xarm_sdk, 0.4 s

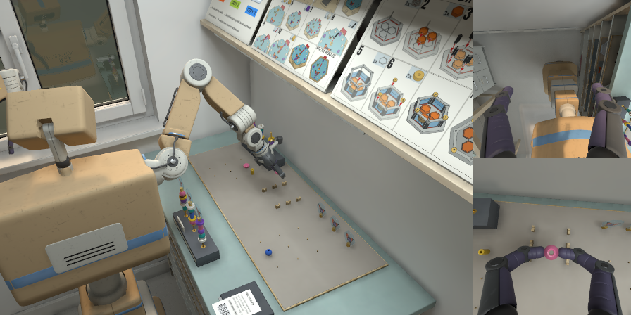R 76 -690 128, 1 -51 -86, -100 -3 0, 17, tips 0 -18 130, 0 16 130. L 398 98 320, 0 0 -100, 0 -100 0, 126, tips 0 75 146, 0 -74 147. Base. Camera -953 -87 1001, 77 -32 -56, -42 -91 -5
right.set_servo_cartesian([75.7, -689.7, 127.5, 179.9, -30.6, -88.3])
right.set_gripper_position(118)
right.move_thumb(0.0, -18.4, 129.6)
right.move_index(0.0, 15.7, 130.1)
left.set_servo_cartesian([397.6, 97.8, 320.1, -179.8, 0.1, 0.0])
left.set_gripper_position(850)
left.move_thumb(0.0, 74.6, 146.0)
left.move_index(0.0, -74.1, 146.5)
base.move(0.0, 0.0, 0.0)

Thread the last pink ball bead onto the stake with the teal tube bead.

right.set_servo_cartesian([167.4, -711.4, 158.9, 179.9, -30.7, -72.3])
right.set_gripper_position(18)
right.move_thumb(0.0, -15.4, 128.7)
right.move_index(0.0, 10.8, 128.2)
left.set_servo_cartesian([397.4, 97.6, 320.1, -179.8, 0.1, 0.0])
